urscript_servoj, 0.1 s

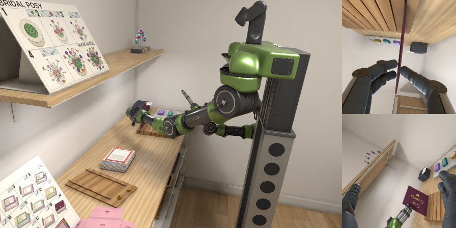R joints -10 -49 139 -147 -53 -92, 318 -354 292, 59 -79 17, -34 -43 -83, 126, tips 0 -81 142, 12 79 144, -12 80 144. L joints -39 49 38 45 -18 -149, 635 -405 154, -7 -94 -34, 100 -7 -2, 4, tips 0 10 143, 12 -11 145, -12 -11 145. Torso joints 564. Base. Camera 155 1094 760, 17 -92 -36, -98 -20 6
servoj([-0.1709, -0.8590, 2.4344, -2.5589, -0.9190, -1.6124]) # right
rq_move(0) # right
set_thumb([0.000, -0.081, 0.142]) # right
set_index([0.012, 0.079, 0.144]) # right
set_middle([-0.012, 0.080, 0.144]) # right
servoj([-0.6868, 0.8507, 0.6681, 0.7805, -0.3184, -2.5963]) # left
rq_move(247) # left
set_thumb([0.000, 0.010, 0.143]) # left
set_index([0.012, -0.011, 0.145]) # left
set_middle([-0.012, -0.011, 0.145]) # left
set_torso([0.564])
set_base([0.000, 0.000, 0.0000])

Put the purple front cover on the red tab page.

set_middle([-0.012, 0.080, 0.143]) # right
servoj([-0.6952, 0.8785, 0.6140, 0.8180, -0.2936, -2.6366]) # left
rq_move(229) # left
set_thumb([0.000, 0.016, 0.146]) # left
set_index([0.012, -0.014, 0.146]) # left
set_middle([-0.012, -0.014, 0.146]) # left
set_base([0.000, 0.000, 0.0001])
